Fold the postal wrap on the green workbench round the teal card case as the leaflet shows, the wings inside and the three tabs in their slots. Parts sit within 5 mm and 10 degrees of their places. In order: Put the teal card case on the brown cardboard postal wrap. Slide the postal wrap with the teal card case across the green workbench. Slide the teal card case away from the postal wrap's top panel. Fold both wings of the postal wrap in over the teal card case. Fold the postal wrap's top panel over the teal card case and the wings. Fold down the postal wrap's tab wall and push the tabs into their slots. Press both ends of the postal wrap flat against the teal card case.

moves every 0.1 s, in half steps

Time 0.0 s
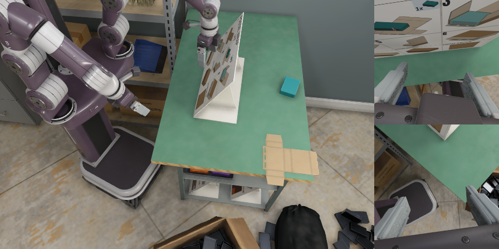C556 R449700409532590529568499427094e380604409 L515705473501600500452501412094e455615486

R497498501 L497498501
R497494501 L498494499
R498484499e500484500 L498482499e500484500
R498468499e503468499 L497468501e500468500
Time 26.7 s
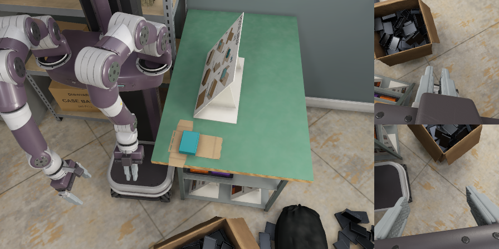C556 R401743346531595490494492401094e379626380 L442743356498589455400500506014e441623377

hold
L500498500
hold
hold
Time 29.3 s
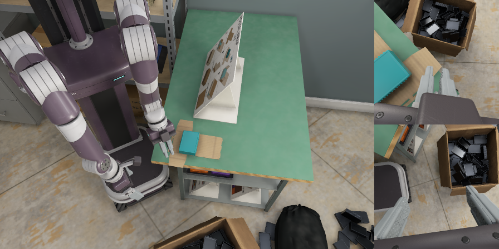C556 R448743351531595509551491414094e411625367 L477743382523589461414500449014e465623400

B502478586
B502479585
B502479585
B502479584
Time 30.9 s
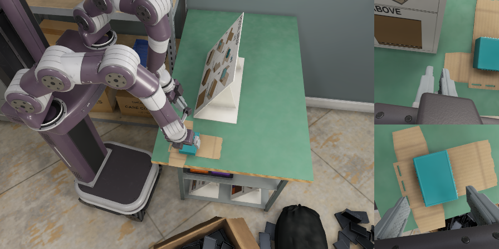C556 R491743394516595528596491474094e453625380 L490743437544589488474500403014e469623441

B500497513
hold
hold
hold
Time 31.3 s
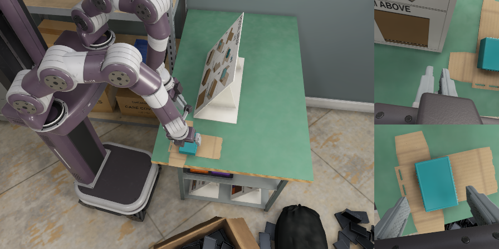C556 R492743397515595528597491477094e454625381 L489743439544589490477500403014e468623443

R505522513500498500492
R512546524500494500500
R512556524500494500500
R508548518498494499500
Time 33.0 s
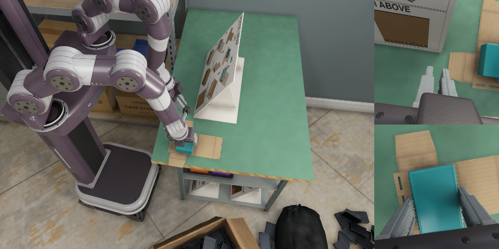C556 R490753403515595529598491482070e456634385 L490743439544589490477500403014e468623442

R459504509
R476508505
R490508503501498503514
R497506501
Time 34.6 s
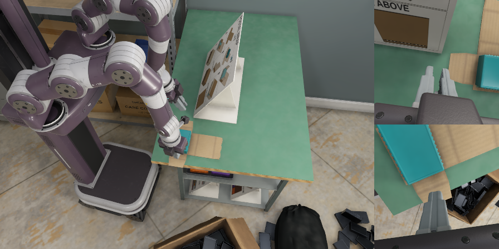C556 R482747381508600504592494461000e457624380 L490745439544589491478501402014e469624442

R484510450484516507500 L504522495503496499500
R483518447482518506500 L507530494503496499500
R486524449482518506500 L509534493504496500500
R493534465484516507500 L506534496505496498500
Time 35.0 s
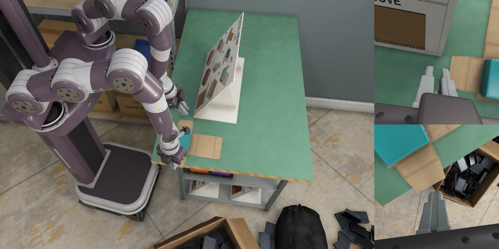C556 R480751371504600492587493451000e458627378 L492752438545589495481504402014e470631439

R496540483485514505500 L503532499505496498500
R498536495490508503500 L499522502
R498526499 L498512504503498499500
R497512501
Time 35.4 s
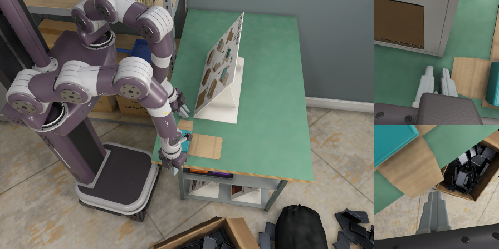C556 R480758369501599486584492447000e460634379 L493756438546589498483506402014e470636436

L497504501
hold
hold
hold
R498498506498500504500 L494502493
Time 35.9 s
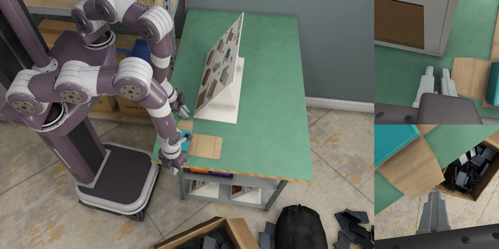C556 R480758369501599486584491447000e460635379 L493756438546589498483506402013e470636436

R499496513500500506500 L491502485
R499496513 L492502484
R499498508 L496502488
L498500495
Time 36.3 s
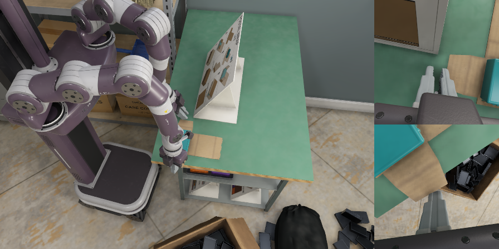C556 R480758371498599486585494447000e461635381 L491756435546589498483507402013e468636433

L500498496
R498494504 L500494496
R498488504 L498488495
R498482506 L498480495
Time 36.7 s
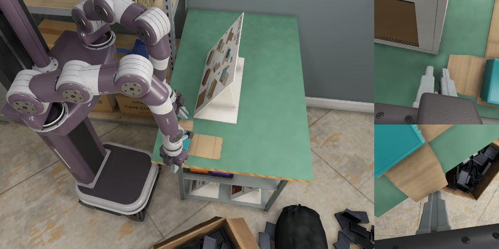C556 R480757371498599486585494447000e460634381 L491755435546589499483507402013e468635433

R497478507 L499476493
R500472511 L498472488
R500474511503502499500 L498474488
R497494497506502500500 L503492503496500500500
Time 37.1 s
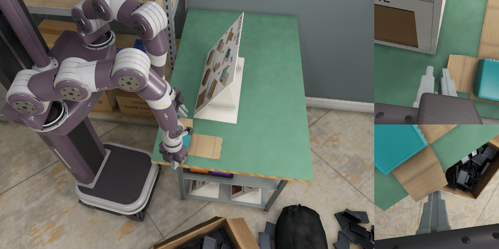C556 R480752373498599486584494447000e459629382 L491750434546589498483507402013e466630433

R493518480513500501500 L506516518491502501500
R497530481515500500500 L504528517489504500500
R499528493513500499500 L500528506490504498500
R498516499 L497516501
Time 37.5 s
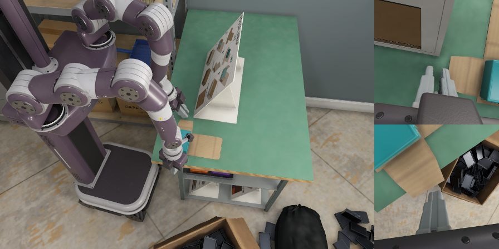C556 R480757370497600495584500446000e460634375 L492755436546589492481501402014e470635438

R497504501503500499500 L496504500498502499500
hold
hold
R495500507489502500500 L499500497506498500500
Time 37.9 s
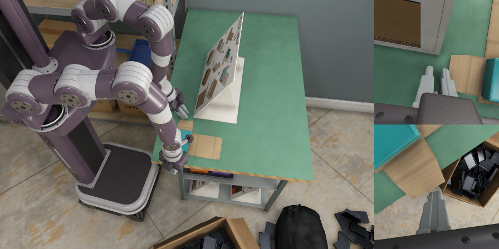C556 R479758370498600497584500446000e460634375 L492756436546588491480500402014e470636438

R495500511480504501500 L499502493513496501500
R499498513483502499500 L497502492511496500500
R501498509 L497500492
R500500506
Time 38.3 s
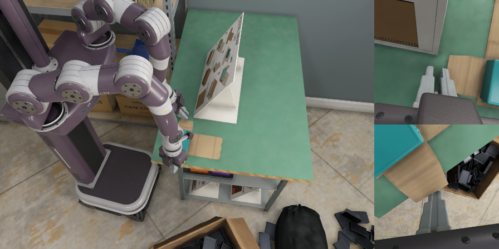C556 R479758371498599486583494445000e460635381 L492756435546589498483507402012e468636434

R500498506 L498498495
R500494506 L498494495
R500488506 L498490495
R499482508 L497482492
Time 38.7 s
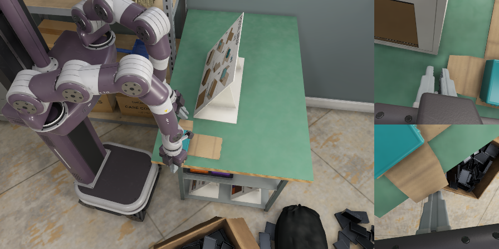C556 R479757372498599485583494445000e460634381 L492755435546589499483507402013e468635433

R501478509 L497478490
R499478513 L498476488
R500480515 L497478486
R502482516 L496480483
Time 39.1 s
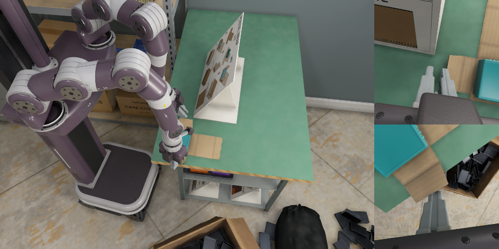C556 R480753373498599486584494445000e459630382 L491751433546589498483507402013e466630433

R502484516 L496484483
R500490511 L498490488
hold
hold
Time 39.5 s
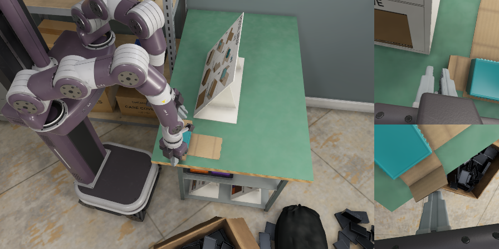C556 R480751375498599486584494445000e459628384 L491749431546589498483507402013e464628432

hold
R500498504503500499500 L497498497497500501500
R500498504504500500500 L497498497496502500500
R497504490506502500500 L502504512496502500500
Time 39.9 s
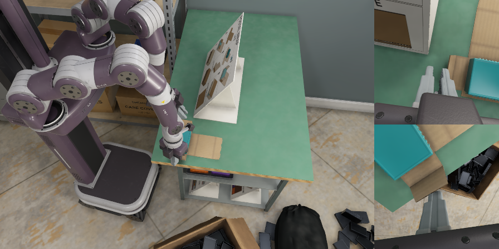C556 R480751376498599488584495445000e459628384 L491749431546589496482505402013e464628432

R492514473508500501500 L505514526496502500500
R491528470511500500500 L506528526494504500500
R493536475512500498500 L504536521492504499500
R496524488509500499500 L502526512
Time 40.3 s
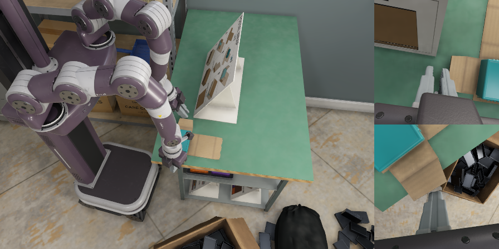C556 R479756371497600495583499445000e460633376 L492754435545589491480501402014e470634438

R497508497 L498508506
hold
hold
hold
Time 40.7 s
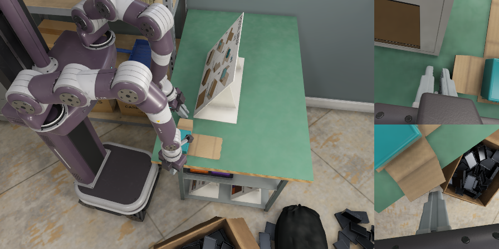C556 R479757370497600497583501445000e460634375 L492755436546588491480500402014e470635438

R500498500
R501496503502500501500 L498498495497502497500
R502494512507500503500 L496496488493504495500
R501488518514500503500 L493490484489504495500
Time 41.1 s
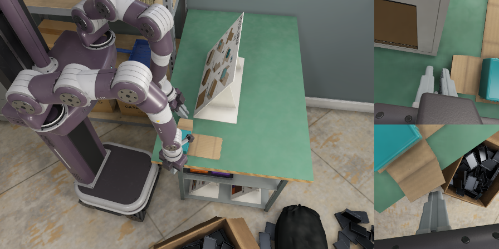C556 R479757371496600499583503445000e460634374 L492755435547587488478498402014e470636438

R499482517519500501500 L493482484484506496500
R502474516520500498500 L495474485484510498500
R502468520522500494500 L495468481484510502500
R503468525524500495500 L495468476483510504500
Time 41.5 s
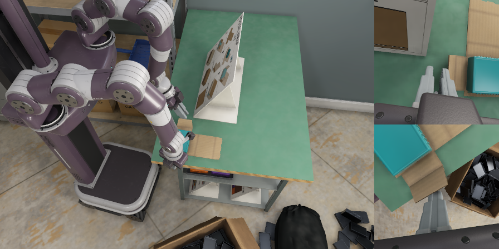C556 R480752375497599514583510446000e458630371 L491750431547585476473488405014e470633441

R503470529524502495500 L494470472483510504500
R506476533522498494500 L494476467486508503500
R509482536518492494500 L493482465491506501500
R508490538516486493500 L491488464496504500500
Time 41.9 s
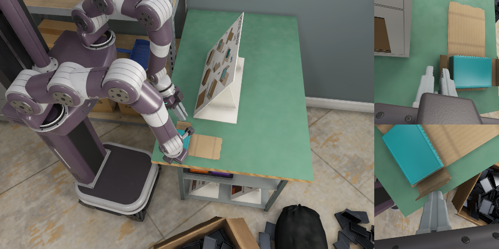C556 R481747382501596528585514449000e457627370 L490745424544583466468479408014e469629442

R508496538515482491500 L491494464
R508502538513478488500 L489500463500500500500
R508506538513474490500 L488504465504496500500
R509506536510470491500 L491506468510494497500
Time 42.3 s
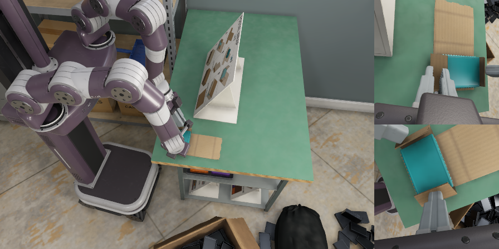C556 R483747389502593537592513462000e458630372 L489745417544583466467479408014e465628434

R509504532510470491500 L492508473515492495500
R505506524507478492500 L490510477517490496500
R502514516504490495500 L488512478517490496500
R500514511 L490510483514492497500
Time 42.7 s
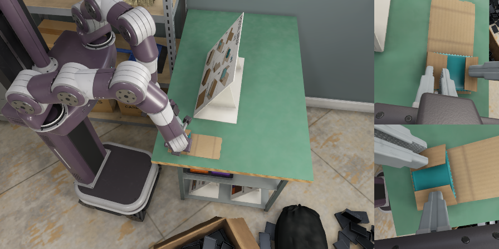C556 R485749395500590543598509481000e459633374 L487748411548585479474491404014e457629424

R499512508
hold
R500510506501500503500
hold
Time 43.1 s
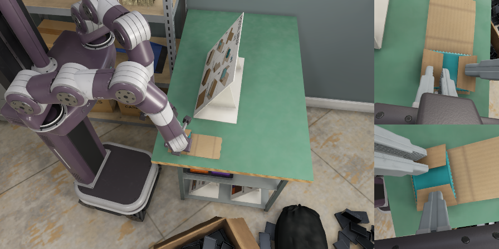C556 R485749395500590543598509481000e459634374 L486748409549586483476494403014e456630422

hold
hold
hold
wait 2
L500500504
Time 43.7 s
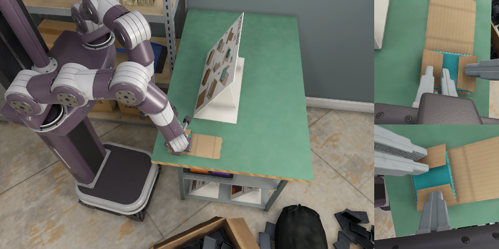C556 R485749395499590543598510481000e459634374 L486748410549586483476494403014e456630422

hold
hold
hold
L490498494499498497509
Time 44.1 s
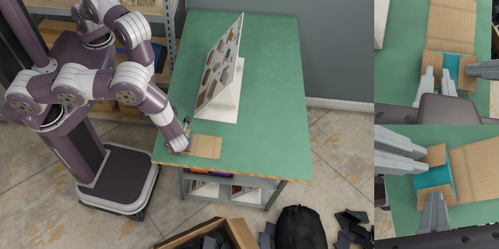C556 R485749395499590543598510481000e459634374 L486748410549585483476494403017e456630422

L478496485500496496522
L472498484
L473502487500500500508
L478506491500500500500
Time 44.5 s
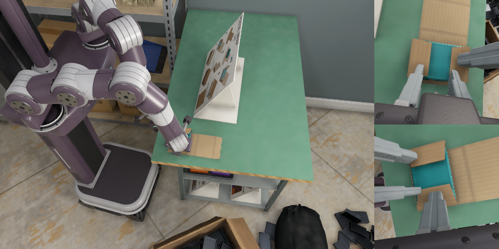C556 R485749395499590543598510481000e459634374 L481748406551585484477495403044e451630418

L483510493503498499500
L490516494507496499500
R500508504 L493518495510494497500
R507494505 L496512498
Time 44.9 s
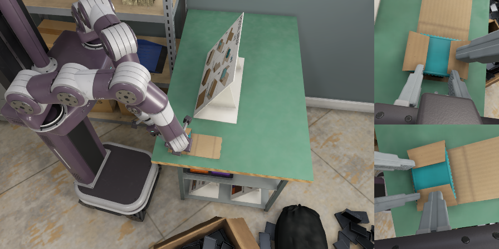C556 R485749395499590543598510481000e459634374 L479751405553584490481500402044e447633413

R522480505499500497500
R553480502493500491500 L499506502499500502500
R578488500491500485500
R597500501489500485500
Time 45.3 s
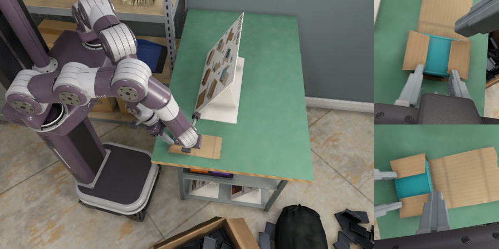C556 R498747396505592539598502481000e460633376 L479751405553584490481500402043e446634413

R605506502487500484500
R608508501488500482500
R610508502488500482500
R603512501488502482500
